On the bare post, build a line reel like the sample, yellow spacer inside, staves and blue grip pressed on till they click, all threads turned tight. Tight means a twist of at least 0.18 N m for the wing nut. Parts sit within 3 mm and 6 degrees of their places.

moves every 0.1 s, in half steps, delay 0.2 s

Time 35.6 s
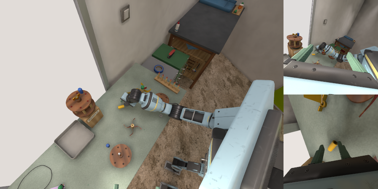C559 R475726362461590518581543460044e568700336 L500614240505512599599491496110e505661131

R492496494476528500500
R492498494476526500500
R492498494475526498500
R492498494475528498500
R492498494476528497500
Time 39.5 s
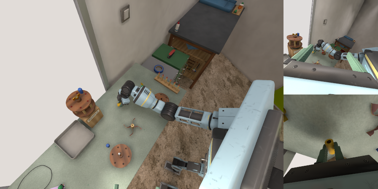C559 R467723358467594488539502408021e553687331 L500614240505512599599491496110e505661131

R499484472509470513500
R499486472510468515500e512524487
R499488472512468514500
R499488469513470515500
R501486467513470515500
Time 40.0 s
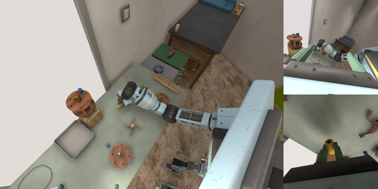C559 R467718352460591487559514421021e556692329 L501614240505512599599491496110e505661131

R501486467515470514500
R500486466515470514500
R500486463515470514500
R501484465516470515500
R501486465516470515500
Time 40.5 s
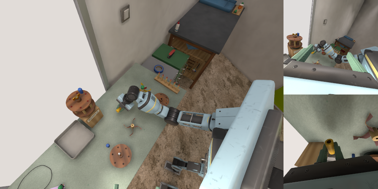C559 R468714342452587487575533443021e560698327 L501614240505512599599491496110e505661131

R501486462516472515500
R501486462517472514500
R501484462517472514500
R501486462519472515500
R501486462520472514500
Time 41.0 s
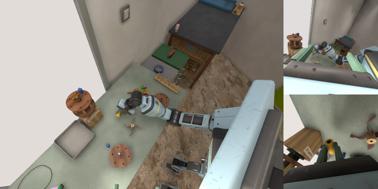C559 R468710333443581487581552472021e565702326 L501614240505512599599491496110e505661131

R501486462520474514500
R501484462519474515500e512510495
R501486465517476514500e510510496
R500492476512484508500e506506498
R501498492
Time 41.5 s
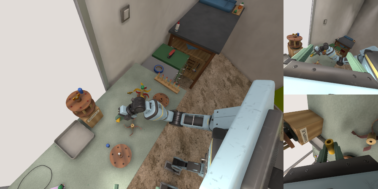C559 R469705321435574486575566505021e569706326 L501614240505512599599491496110e505661131

hold
hold
R500494484508490506500
R501486467519480513500
R503484460523476514500
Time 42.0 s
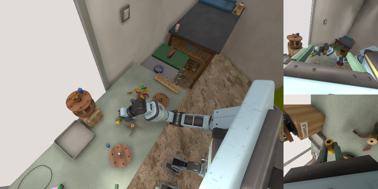C559 R469705320434574486573567509021e569706326 L500614240505512599599491496110e505661131

R503486460523476514500
R501486462523476514500
R501486462524476516500
R501486462524476516500
R503486460524478516500
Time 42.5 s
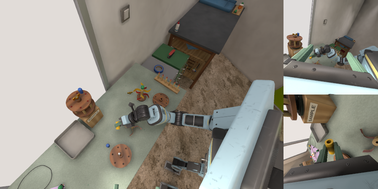C559 R469700309427567486558571539021e572707327 L500614240505512599599491496110e505661131

R503484460524478516500
R501486462524478516500
R501486462526480515500e500500500
R501484462526480515500e499500498
R501486462526480515500
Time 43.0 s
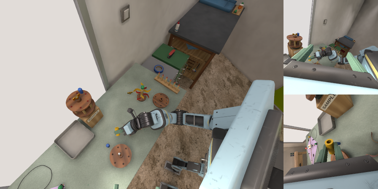C559 R470696298420558486535565568021e574707329 L501614241505512599599491496110e505661131

R503486463527480516500
R503488463529482515500
R501486465529482515500
R501486465527484513500
R501486465529484515500
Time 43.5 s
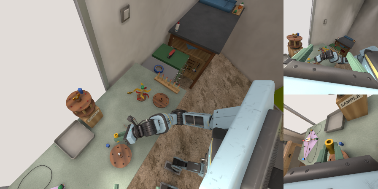C559 R471692287415550486513547587021e573706330 L501614240505512599599491496110e505661131

R502488466529484515500
R502488466529484515500
R502488466529484515500
R501490467529486515500
R501490467530486516500e492496497
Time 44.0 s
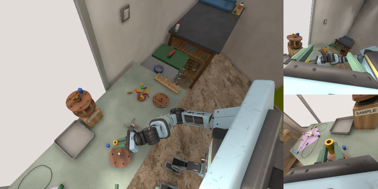C559 R471689278410542485494522597021e571704332 L501614240505512599599491496110e505661131

R502492466529488515500
R503502470519492510500
R503512476510494505500
R501512486
hold
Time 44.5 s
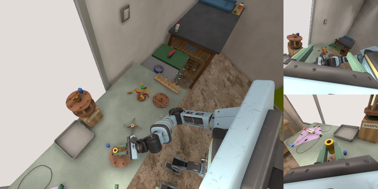C559 R472688270407535485485501599021e569703331 L500614240505512599599491496110e505661131

hold
hold
R510510499
R518520500
R516526500
R507528499
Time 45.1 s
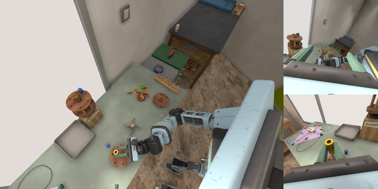C559 R474691269407535485484500599021e571705331 L500614240505512599599491496110e505661131

R503530500
R500526500
R500514500
hold
R500500500
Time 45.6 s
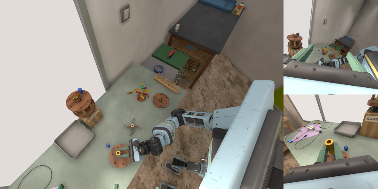C559 R475697269407534485484500599021e574707331 L500614240505512599599491496110e505661131

hold
R500504500
R500518500
R500538500
R500556500501500502500e526520490
R501566502e531522489
R501554502e525516492
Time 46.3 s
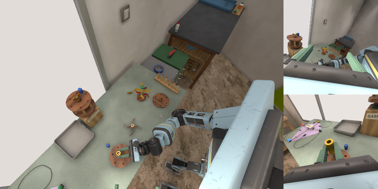C559 R475701269407535485484500599021e576708330 L500614240505512599599491496110e505661131

R500538500
R500528500
R500522500
R501512502
hold
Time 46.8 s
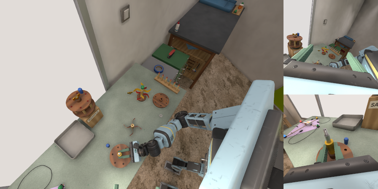C559 R475714269407534485484500599021e582712328 L500614240505512599599491496110e505661131

hold
R500506500500500497517
hold
hold
R500498500
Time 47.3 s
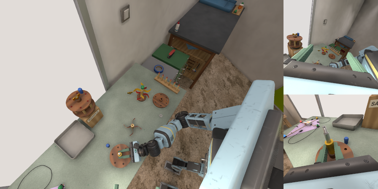C559 R475716269407534485484500599026e583712328 L501614240505512599599491496110e505661131

R513492502
R531482505
R547478520500502497500
R555478542499502496500
R558484566495504491500
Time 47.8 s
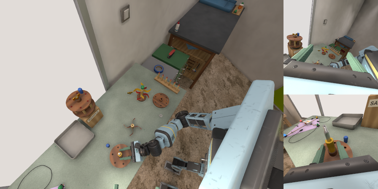C559 R478714270407534485484500599038e584712330 L500614240505512599599491496110e505661131

R555490585493508485500
R552492593490512482500e551468565
R551494596489514478500e551464562
R551496596487516476490
R553496597487516476500
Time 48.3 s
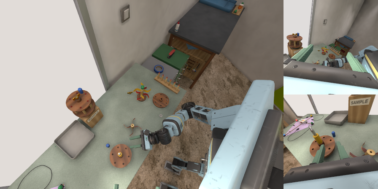C559 R493710288410543488490506599038e597707346 L501614241505512599599491496110e505661131

R554496596487518476500
R554496596490520477500
R556496595490520477500
R559496592492520478500e559428547
R562496592492522478500e560422541
